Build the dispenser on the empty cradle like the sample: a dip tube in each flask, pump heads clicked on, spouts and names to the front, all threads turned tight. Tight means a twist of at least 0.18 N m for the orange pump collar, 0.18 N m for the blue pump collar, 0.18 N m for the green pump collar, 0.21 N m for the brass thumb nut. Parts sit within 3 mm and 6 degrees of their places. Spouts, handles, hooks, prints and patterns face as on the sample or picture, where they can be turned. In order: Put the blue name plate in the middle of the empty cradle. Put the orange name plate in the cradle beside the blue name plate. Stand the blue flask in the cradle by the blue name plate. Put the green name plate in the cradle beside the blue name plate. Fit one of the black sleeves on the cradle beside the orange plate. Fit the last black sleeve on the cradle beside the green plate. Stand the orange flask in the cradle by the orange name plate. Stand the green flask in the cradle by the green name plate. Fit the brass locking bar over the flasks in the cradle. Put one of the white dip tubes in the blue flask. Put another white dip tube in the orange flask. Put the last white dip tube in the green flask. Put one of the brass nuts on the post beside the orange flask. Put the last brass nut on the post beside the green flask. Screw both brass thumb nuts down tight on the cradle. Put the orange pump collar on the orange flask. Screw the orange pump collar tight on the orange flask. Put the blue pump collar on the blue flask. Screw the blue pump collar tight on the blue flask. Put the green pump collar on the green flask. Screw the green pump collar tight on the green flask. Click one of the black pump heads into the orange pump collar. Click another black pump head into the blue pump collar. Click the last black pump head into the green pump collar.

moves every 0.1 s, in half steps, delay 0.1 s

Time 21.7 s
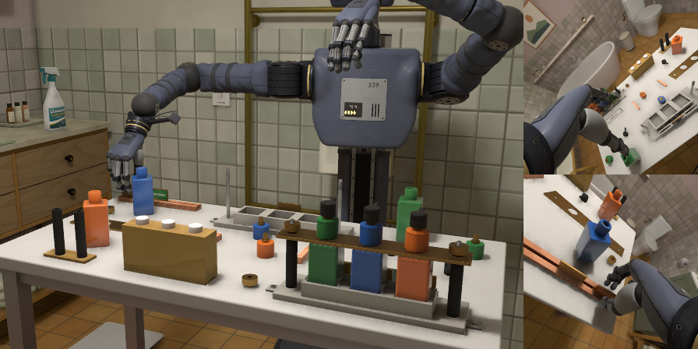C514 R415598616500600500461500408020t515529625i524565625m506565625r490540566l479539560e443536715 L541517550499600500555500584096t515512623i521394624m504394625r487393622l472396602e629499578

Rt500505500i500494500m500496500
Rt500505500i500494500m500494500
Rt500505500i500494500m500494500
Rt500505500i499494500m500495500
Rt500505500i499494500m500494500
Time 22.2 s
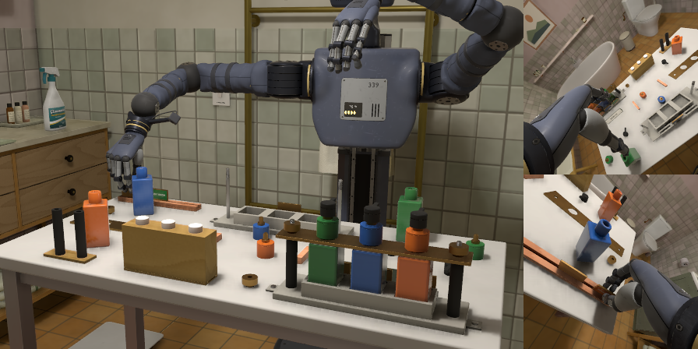C514 R415598616500600500461500408005t515536625i524556626m506558626r490540566l479539560e443536715 L541517550499600500555500584096t515512623i521394624m504394625r487393622l472396602e629499578

Rt500501499i499498499m500499499
Rt501509497i499495498m500496498r500500499l500500499
Rt502517493i498492496m499493496r500500497l501500497
R500498500t503524490i498491495m499491495
R500484500i498492495m499493496r500500497
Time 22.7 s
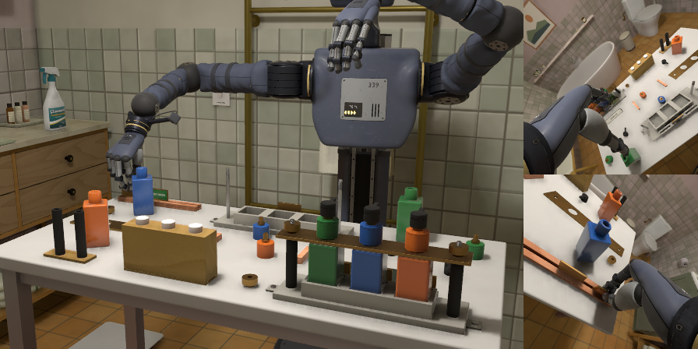C514 R415598616500600500461500408000t515537625i523552626m506553625r490540565l479539559e443536715 L541517550499600500555500584096t515512623i521394624m504394625r487393622l472396602e629499578

R504464498t502524491i498490495m499491496r500500497l501501497
R520444491t502522491i497488495
R540432483r500500497
R561432472m500489495r500500497l500500498
R577438462
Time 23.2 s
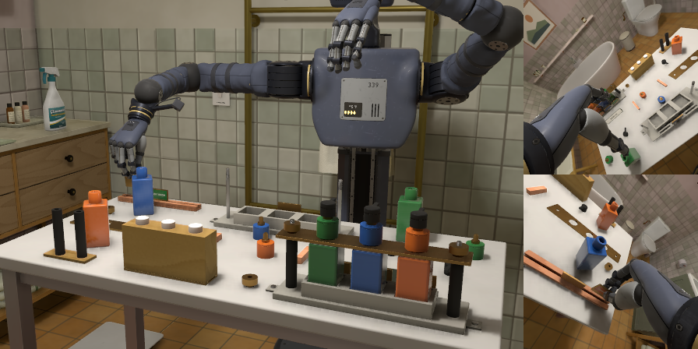C514 R419587614500600499461499408000t515540624i524554626m505554625r490540560l479540555e444536716 L541517550500600500555500584096t515512623i521394624m504394625r487393622l472396602e629499578

R588450458r500501497l500500498e485504462
R592458456
R595466456
R595472456m498489494r499501499l500501499
R598476456
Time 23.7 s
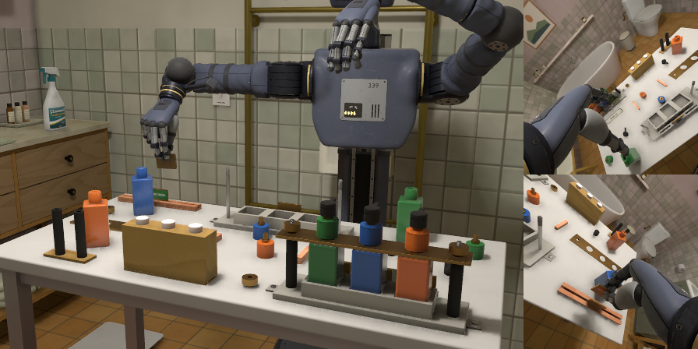C514 R443574603500600500461499408000t515540624i524553626m507554625r491541557l479540552e439535705 L541517550500600500555500584096t515512623i521394624m504394625r487393622l472396602e629499578

R599478454
R599484454t502521492r500502499l500501499
R598488453e492482396
R599490454e500478386
R600492453e509476381
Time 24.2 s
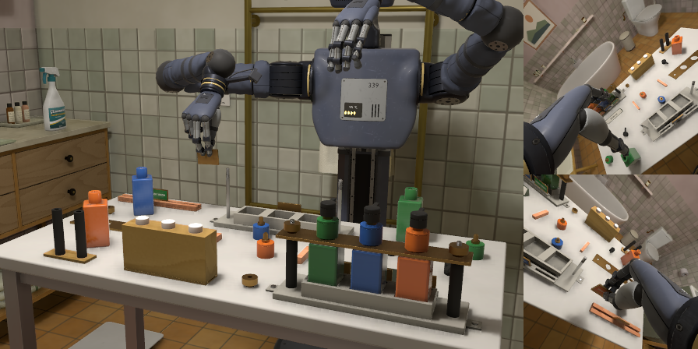C514 R469569591500600500461500408000t515540624i524553626m506553625r490543556l478542551e434532680 L541517550500600500555500584096t515512623i521394624m504394625r487393622l472396602e629499578

R600498453
R599500454
R601506456
R599512454500502500500
R598518456e557492389
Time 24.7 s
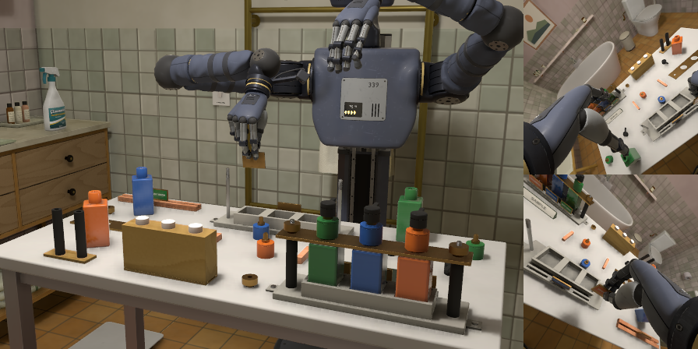C514 R497568578500600500461500408000t515540625i524553626m506553625r490543556l478542551e440528648 L541517550500600500555500584096t515512623i521394624m504394625r487393622l472396602e629499578

R598524456e562494398
R594534458e569508406
R587548460e566518419
R571560467
R554568475
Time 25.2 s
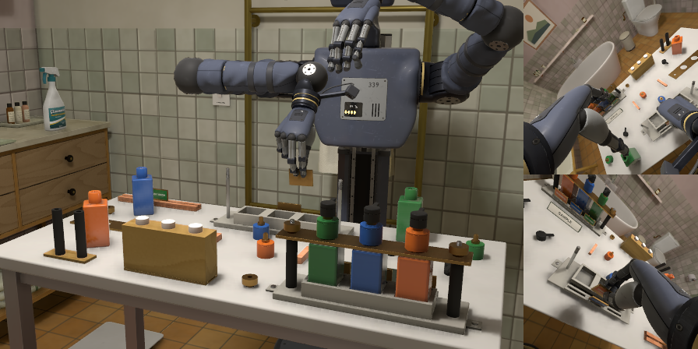C514 R522577566499600500460500408000t515540625i524553626m506553625r490543556l478542551e458529620 L541517550500600500555500584096t515512623i521394624m504394625r487393622l472396602e629499578

R531560487
R512544494
R503522500
hold
hold
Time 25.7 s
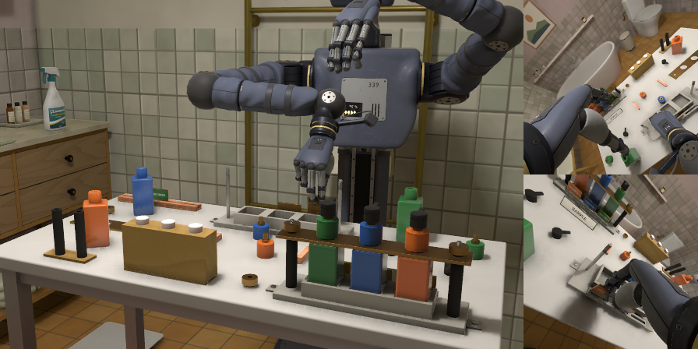C514 R530591562500600500460500408000t515540625i524553626m506553625r490543556l478542551e465536614 L541517550500600500555500584096t515512623i521394624m504394625r487393622l472396602e629499578

hold
R500502503496500505500
R499506504494500508500
R500510503492500509500
R500512503494500508500
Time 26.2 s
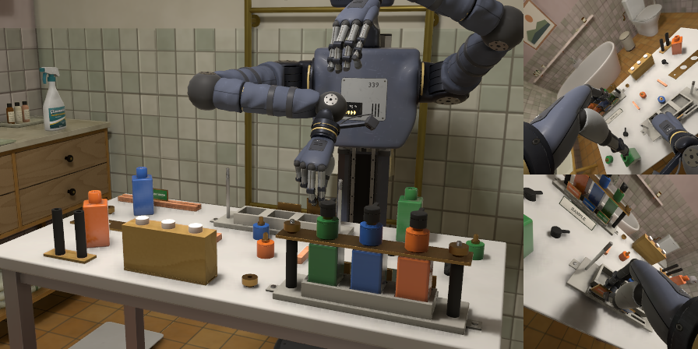C514 R530591563496600497460496408000t515540625i524553626m506553625r490543556l478542551e465536613 L541517550499600500555500584096t515512623i521394624m504394625r487393622l472396602e630499578

R500514503
R500516500499500502500
R500516500
R500512500t501521492e504502498
R500506500e504496498
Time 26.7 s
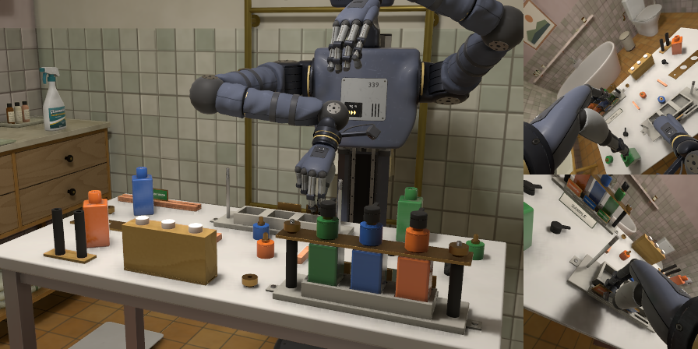C514 R530596563493600495460492409000t515540625i524553626m506553625r490543556l478542551e467539612 L541517550499600500555500584096t515512623i521394624m504394625r487393622l472396602e630499578

hold
hold
hold
Rt501511496i499494497m500494497
Rt500499500i500499500m500499500
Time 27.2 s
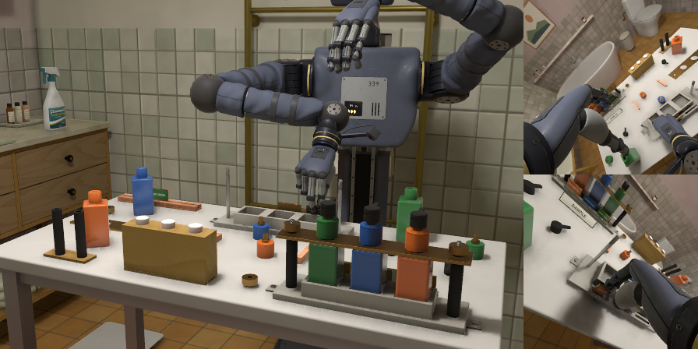C514 R530596563493600494460492409000t515540625i524553626m506553625r490543556l478542551e467538612 L541517550499600500555500584096t515512623i521394624m504394625r487393622l472396602e630498578

Rt500498500i500502500m500502500
Rt500498500i500503500m500503500
Rt500497500i500504500m500504500
Rt500493500i500509500m500508500r500499502l500499501
Rt500492500i500509500m500508500r500496504l500498505
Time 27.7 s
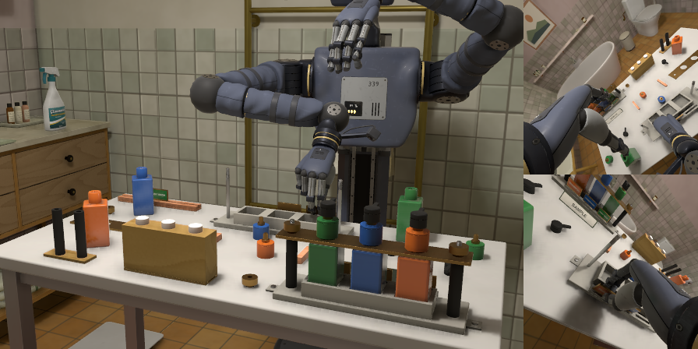C514 R530596563493600495460492409006t515536625i524557626m506557625r490543556l478542551e467538612 L541517550499600500555500584096t515512623i521394624m504394625r487393622l472396602e630498578

Ri500506499r500499505l500499504
Ri500505499r500499503l501498504
Ri500504500m500502500r500501505l501499504
Rl501499504
Rm500502500
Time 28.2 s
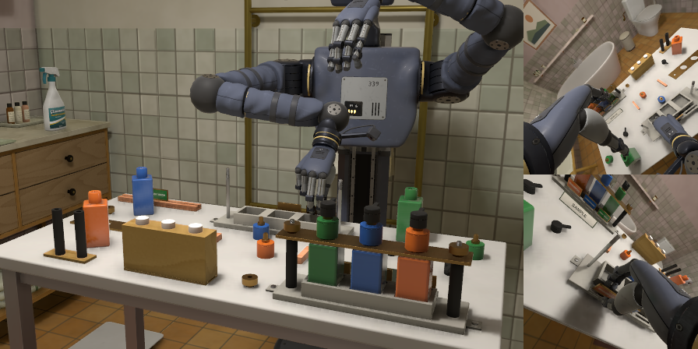C514 R530596563493600494460492409019t515529625i523563624m506563625r490541562l479539557e467538612 L541517550499600500555500584096t515512623i521394624m504394625r487393622l472396602e630498578

Ri501503502m500502501r500500502
Ri501504501l500500501
Ri501504501r500499501
Rm501501501r500499501
R498500499
hold
Ri501504501
Rm500501500
hold
R500492500t500493499i500513501m499509500
R500478500t500492500i500515501m499511500
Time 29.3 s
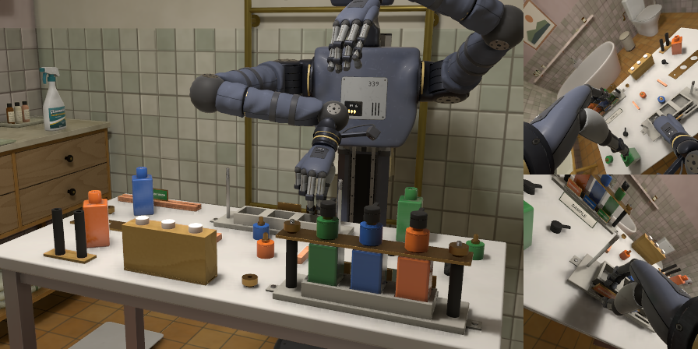C514 R530596563493600494460492409020t515529625i524564625m507565625r490540566l479539559e467538612 L541517550499600500555500584096t515512623i521394624m504394625r487393622l472396602e630498578

R492454501i500511501m499507500
R477430507i500500499
R456420513503500500500i500496500m500499500
R435426519e447458552
R419438524501502498500i500498500e435464571
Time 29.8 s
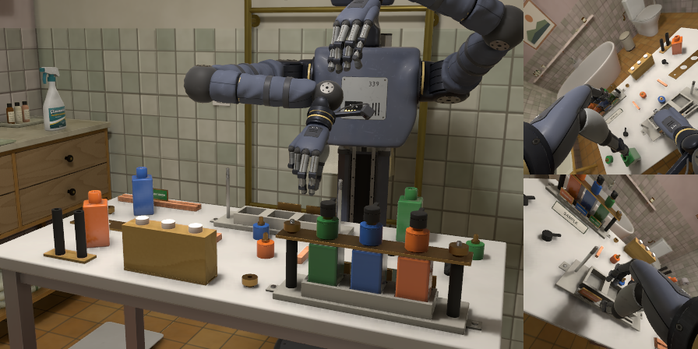C514 R525582564493600495460493409038t514521625i524575626m506574626r490540566l479539560e461531616 L541517550499600500555500584096t515512623i521394624m504394625r487393622l472396602e630498578

R409450524e433476582
R405460525501502498500
R403468527503502497500
R400474527
R398480528501502498500
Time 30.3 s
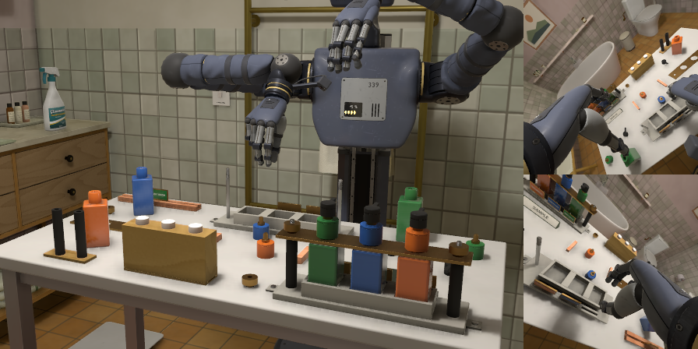C514 R500569571495600496458495409037t514521625i524573626m506573626r490540566l479539560e444526639 L541517550499600500555500584096t515512623i521394624m504394625r487393622l472396602e630499578

R398486528
R398490528501502498500
R398494528503502497500
R396498526
R396500526501502498500
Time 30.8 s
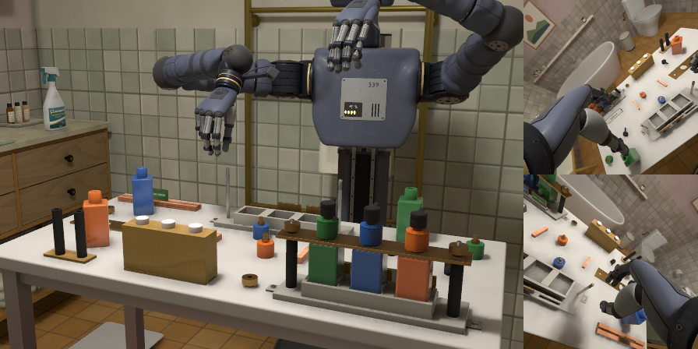C514 R472565579497600498457497410037t514521625i524573626m506573626r490540566l479539560e435530666 L541517550499600500555500584096t515512623i521394624m504394625r487393622l472396602e630499578

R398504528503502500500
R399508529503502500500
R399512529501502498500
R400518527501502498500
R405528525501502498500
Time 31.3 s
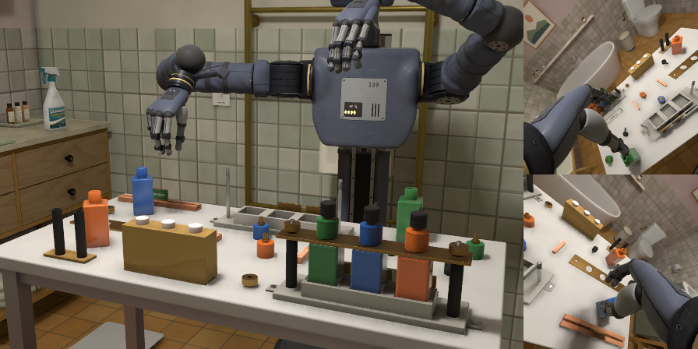C514 R444566586499600499456499410037t514521625i524573626m506573626r490540566l479539560e435533686 L541517550499600500555500584096t515512623i521394624m504394625r487393622l472396602e630499578

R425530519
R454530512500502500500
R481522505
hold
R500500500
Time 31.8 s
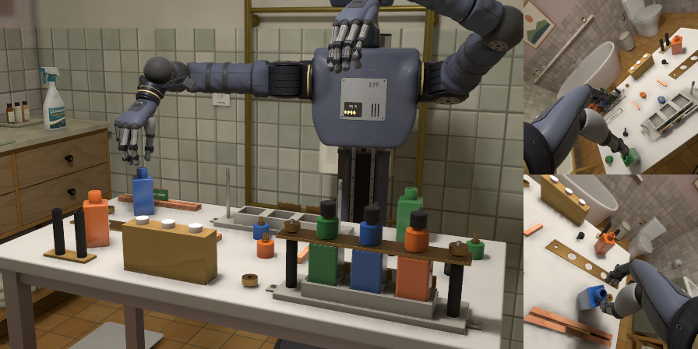C514 R427574591500600500454500411037t514521625i524573626m506573626r490540566l479539560e436534693 L541517550499600500555500584096t515512623i521394624m504394625r487393622l472396602e630499578

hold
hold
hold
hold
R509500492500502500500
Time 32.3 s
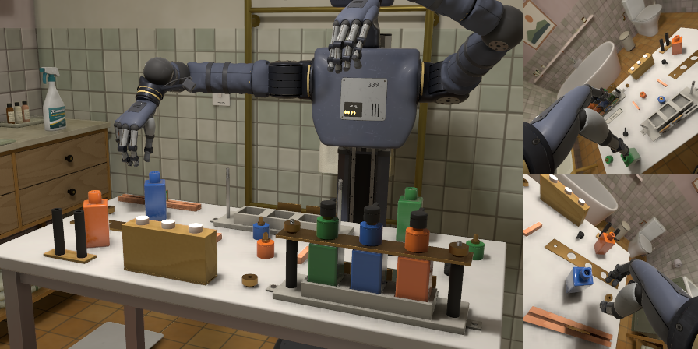C514 R427574591500600500454500411037t514521625i524573626m506573626r490540566l479539560e436534693 L541517550500600500555500584096t515512623i521394624m504394625r487393622l472396602e630499578

R519500480500504500500
R532500464500506500500
R539500455500508500500
R534500461500508500500e497492453 Le500500500
R524500473500506500500
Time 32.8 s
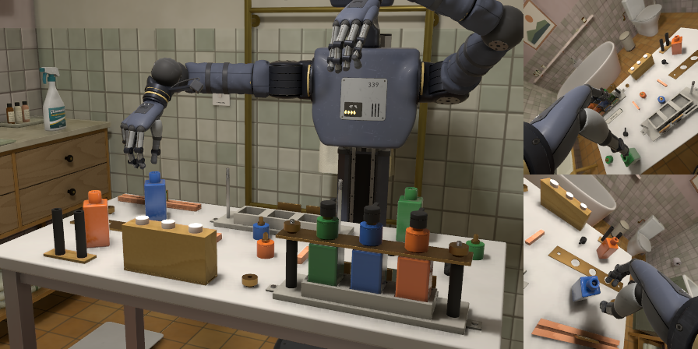C514 R433574584500600500450500413037t514521625i524573626m506573626r490540566l479539560e435534685 L541517550500600500555500584096t515512623i521394624m504394625r487393622l472396602e630499578

R510498488
hold
R500500500
hold
hold
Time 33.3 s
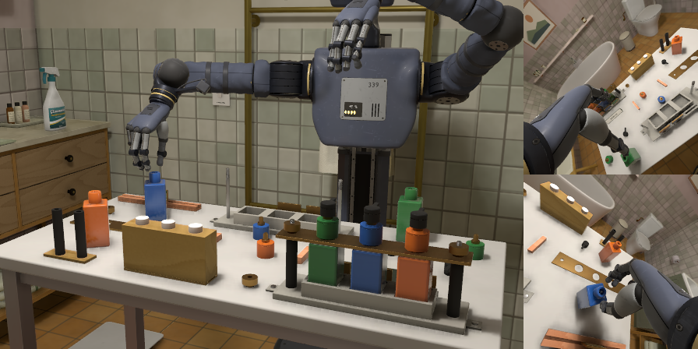C514 R436574580500600500448500415037t514521625i524573626m506573626r490540566l479539560e434533681 L541517550500600500555500584096t515512623i521394624m504394625r487393622l472396602e629499578

hold
R501504498
R504512495
R505520494
R505524497
R503524500
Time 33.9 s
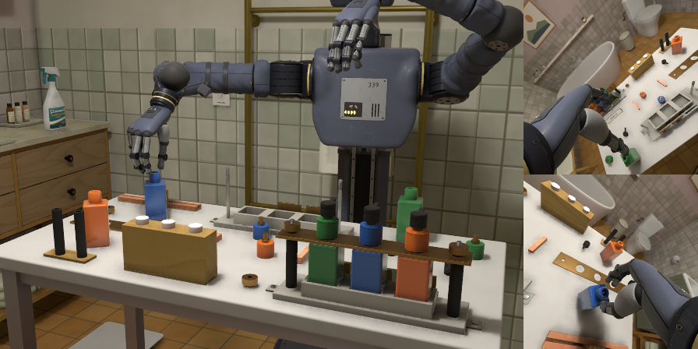C514 R437577579500600500448500415037t514521625i524573626m506573626r490540566l479539560e434533680 L541517550499600500555500584096t515512623i521394624m504394625r487393622l472396602e630499578

R500520500
R500512500
hold
hold
hold
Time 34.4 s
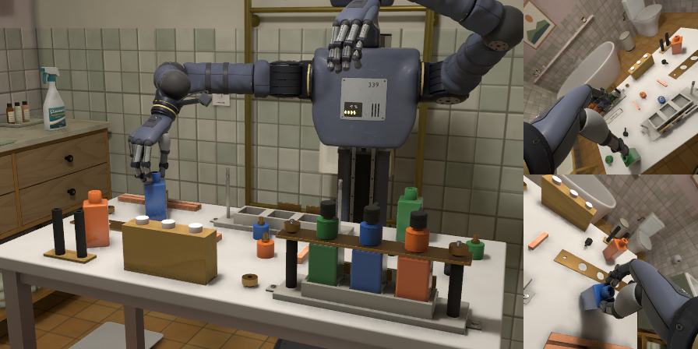C514 R437581579500600500448500415037t514521625i524573626m506573626r490540566l479539560e434534680 L541517550499600500555500584096t515512623i521394624m504394625r487393622l472396602e630499578

Rt501506500i500494500m500495500
hold
Rt500506500i500494500m500494500
Rt500506500i500494500m500494500
Rt500505500i500494500m500494500
Rt500500499i500494500m500494500
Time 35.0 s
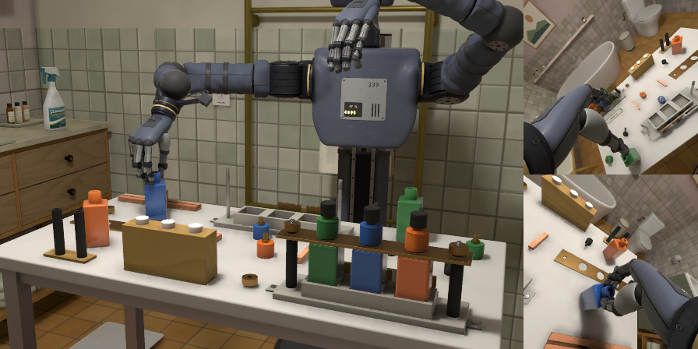C514 R437581579500600500448500414024t515527625i524566626m506567626r490540566l479539560e434534680 L541517550499600500555500584096t515512623i521394624m504394625r487393622l472396602e630499578

Ri500498499m500497499
Rt501510497i499496498m500497498r500500499l500500499
Rt502520495i498494498m500495497r500500497l501500498
Rt502525493i498491498m500493497l501500497
R500490500t502522493i498490497m500492496r500500497
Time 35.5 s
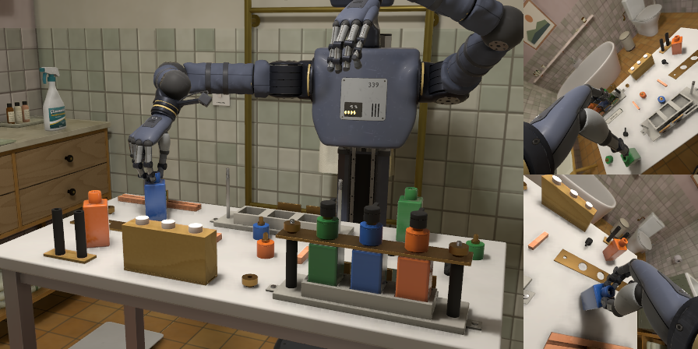C514 R437581579500600500448500415018t515529624i524563625m506563625r490540565l479539559e434534680 L541517550500600500555500584096t515512623i521394624m504394625r487393622l472396602e630499578

R500474500t502520494i498488496m500491496r500500497l501500497
R504446498500498500500t502519494m500490496
R513416497500496500500r500500497l500500498
R525400495500492500500r500500497l500500498
R539400490500486500500
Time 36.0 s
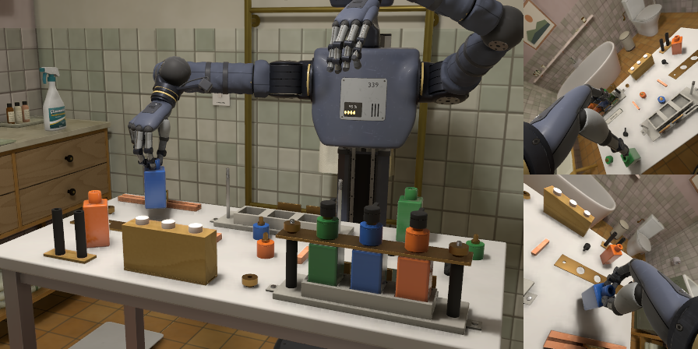C514 R438570579500600500449500414017t515531624i524563626m506563625r491540561l479539555e434532679 L541517550500600500555500584096t515512623i521394624m504394625r487393622l472396602e630499578

R554408485500478500500r499501498l500501498
R568418480500472500500e504470460
R579432476500468500500
R590444475500466500500r500501498l500501499
R597460473501462498500
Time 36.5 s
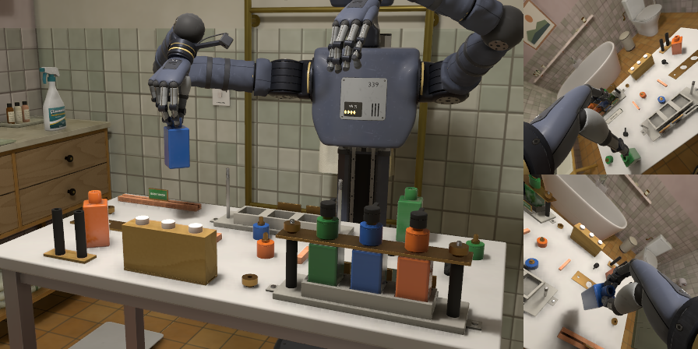C514 R454547574500600500469500405017t515531624i524563626m506563625r490541558l479540552e435526669 L541517550500600500555500584096t515512623i521394624m504394625r487393622l472396602e630499578

R601474471500460500500
R604488471500460500500r500502499l500501499
R605500472500458500500e516484449
R602514472501458498500
R600528473501460498500
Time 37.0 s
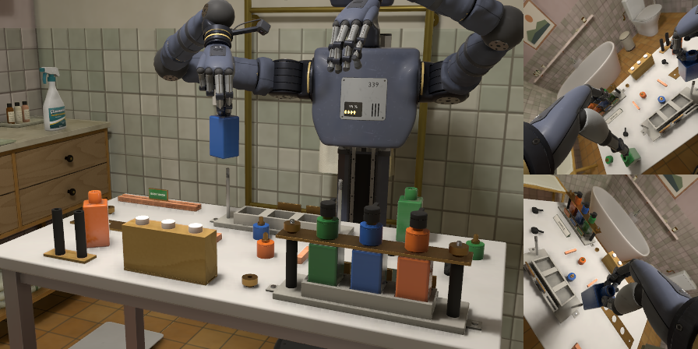C514 R481541567499600500506500400017t515531624i524563626m506563625r490543556l478541551e439521654 L541517550500600500555500584096t515512623i521394624m504394625r487393622l472396602e630499578

R593544475498464499500
R583560477498466499500
R568574480498472499500
R551584485500480500500e510530472
R532578492500488500500e505526484
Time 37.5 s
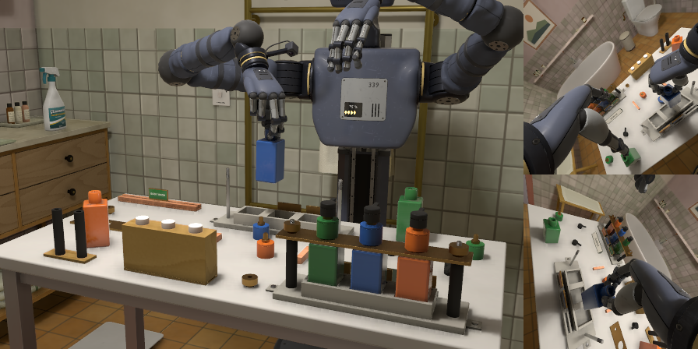C514 R505555560500600500539500408017t515531624i524563626m506563625r490543556l478542551e444525641 L541517550500600500555500584096t515512623i521394624m504394625r487393622l472396602e629499578

R515558497498494499500e500520497
R504534501
hold
hold
R502498501
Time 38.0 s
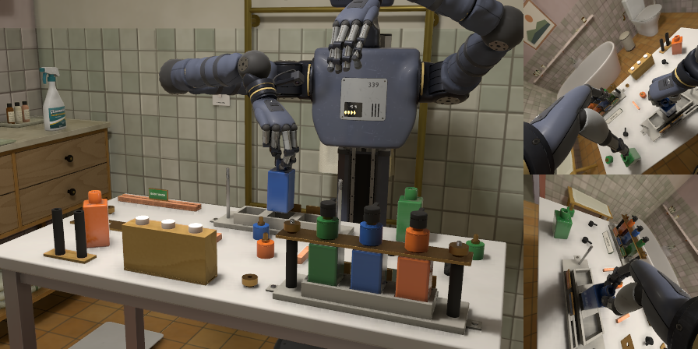C514 R509569559500600500544500410017t515531624i524563626m506563625r490543556l478542551e444530639 L541517550500600500555500584096t515512623i521394624m504394625r487393622l472396602e630499578

hold
R500502500501502498500
R500506500501504496500
R499512502500506497500
R500514503
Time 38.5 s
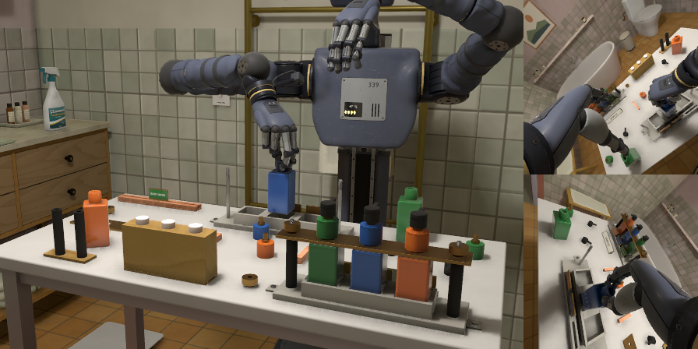C514 R509570559502600500542500409017t515531624i524563626m506563625r490543556l478542551e444530639 L541517550499600500555500584096t515512623i521394624m504394625r487393622l472396602e630499578

R502520501501502498500
R500526500
R500528500
R500524500
R500514500
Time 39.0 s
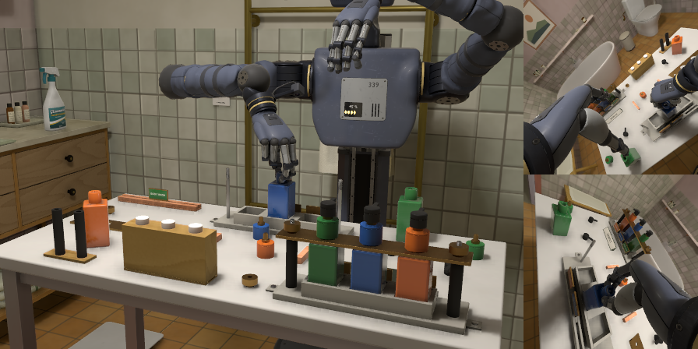C514 R510577559502600501541500409017t515531624i524563626m506563625r490543556l478542551e444533639 L541517550499600500555500584096t515512623i521394624m504394625r487393622l472396602e630499578

hold
R500500503
hold
hold
R500500500t501510497i499495498m500495498
Rt501500500i500500501m500499500
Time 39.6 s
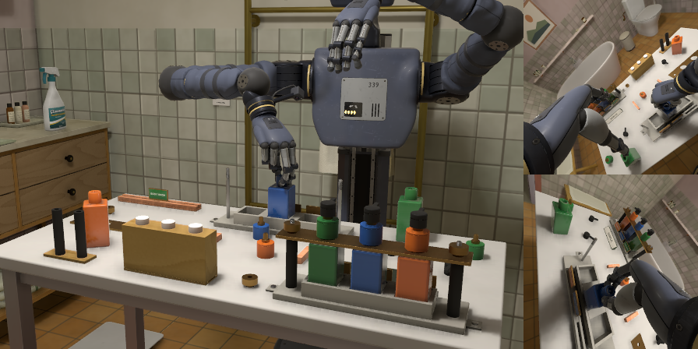C514 R509578559502600501541500409018t515530624i524563625m506563625r490543556l478542551e444534640 L541517550499600500555500584096t515512623i521394624m504394625r487393622l472396602e630499578

Rt500499500i500502500m500502500
Rt500498500i500503500m500503500
Rt500497500i500504500m500504500
Rt500496500i500505500m500505500r500499502l500499501
Ri500503500m500503500r500497503l501497503
Rm500501500r500498506l501498505
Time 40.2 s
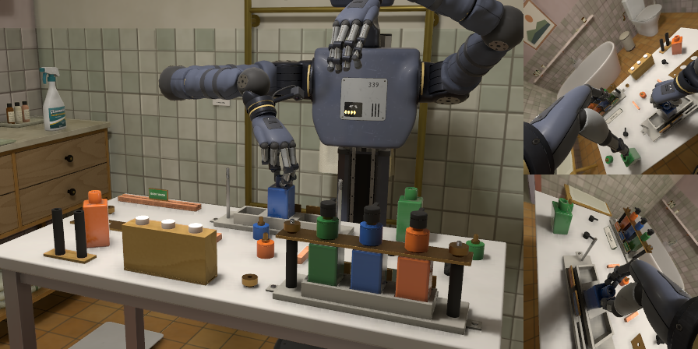C514 R509578559502600501541500409028t515525625i524568626m506569625r490542557l478541551e444534640 L541517550499600500555500584096t515512623i521394624m504394625r487393622l472396602e630499578

Rr500499504
Rr500500503
Rr500500502l500501503
Rr500500502
R500490500r500500502
R500472500r500500502l500500502
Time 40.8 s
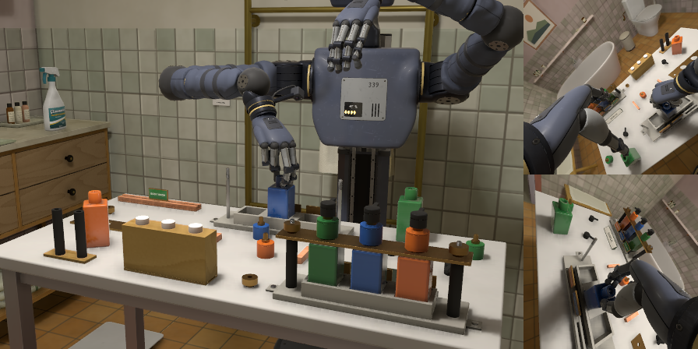C514 R509578559502600501541500409029t515524625i524569626m506569625r490541563l478540557e444534640 L541517550499600500555500584096t515512623i521394624m504394625r487393622l472396602e630499578

R500444500499500502500r500500502
R503416500r500500502e506462492
R503414500500500503500l501499501e506460492
R502434501499500504500e508466494
R500462500500500503500 Le500496503
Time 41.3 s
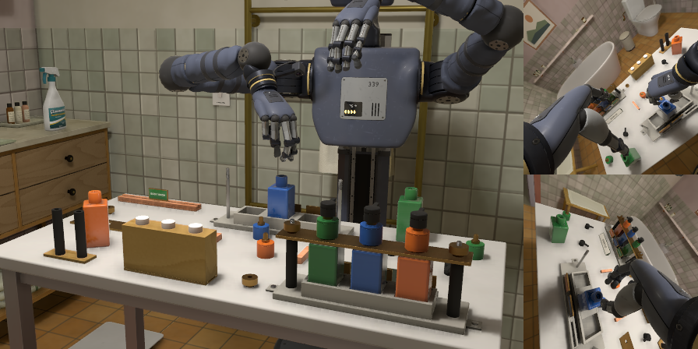C514 R510562559501600500541500409029t515524625i524569626m506569625r490541565l478540560e444527638 L541517550499600500555500584096t515512623i521394624m504394625r487393622l472396602e630499578

hold
R500496500
hold
hold
B500500498
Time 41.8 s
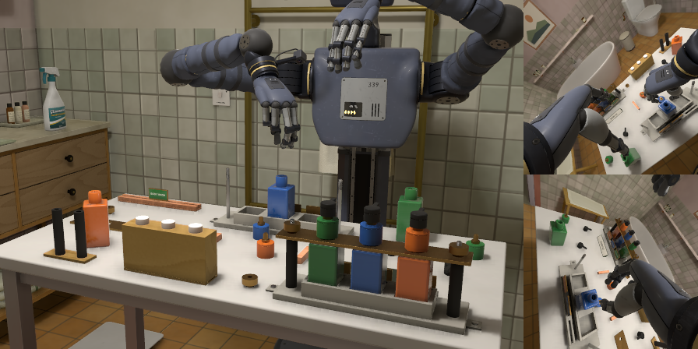C514 R509557559500600500541500409029t515524625i524569626m506569625r490541566l479539560e445524638 L541517550499600500555500584096t515512623i521394624m504394625r487393622l472396602e630498578

B500500492
B500500483
B500500474
R496500502 L496500502 B500500466
B500500458
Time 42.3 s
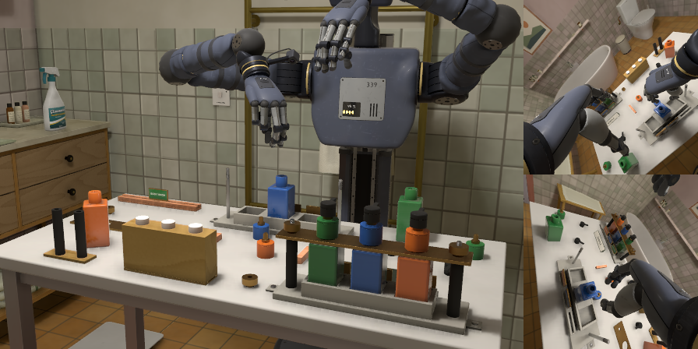C514 R503557563500600500536500407029t515524625i524569626m506569625r490541566l479539560e443524644 L533517552499600500559500580096t515512623i521394624m504394625r487393622l472396602e625498576

B500500450
R499500502 B500500444
B500500438
B500500433
L499500502 B500500428
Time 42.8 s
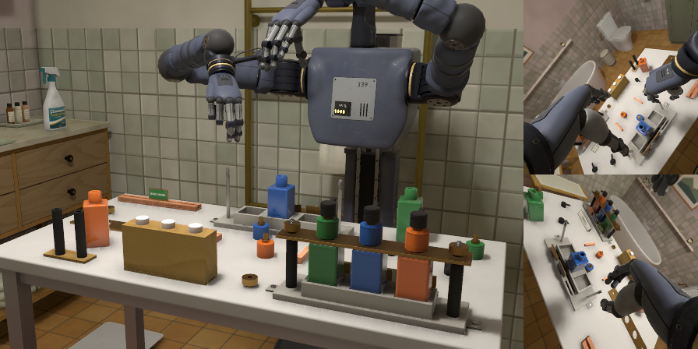C514 R479557581500600500515500401029t515524625i524569626m506569625r490541566l479539560e438524671 L507517564499600500575500566096t515512623i521394624m504394625r487393622l472396602e603498568

B500500424
R500498503 L499498502 B500500421
B500500419
B500500418
B500500418
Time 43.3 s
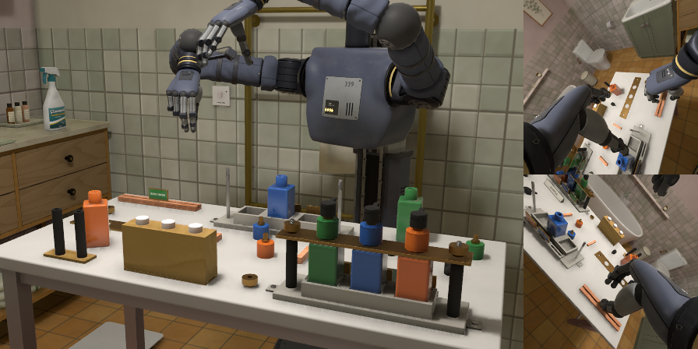C514 R454557614500600500486500401029t515524625i524569626m506569625r490541566l479539560e441524711 L475517589500600500591500542096t515512623i521394624m504394625r487393622l472396602e569498565

L502500501 B500500419
B500500421
B500500423
B500500427
B500500432
